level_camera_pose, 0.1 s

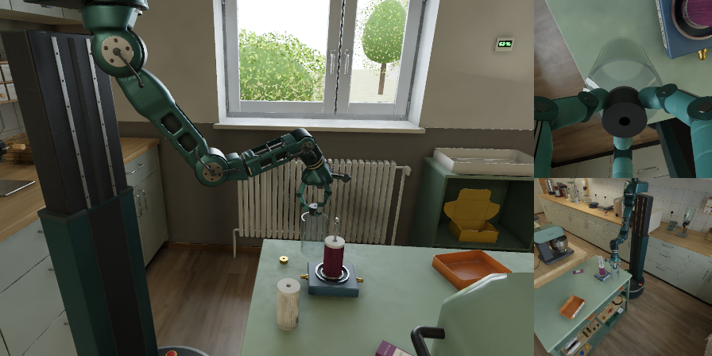R 156 463 944, 0 100 0, -80 0 -59, 31, tips 0 -23 152, 21 12 151, -21 12 152. Base. Camera 640, 0 35 94, 100 0 0
R539616486500600500420500441031t500500500i500500500m500500500 B500500500

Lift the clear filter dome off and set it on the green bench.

R539620486500600500420500441016t500520490i476485486m525486485
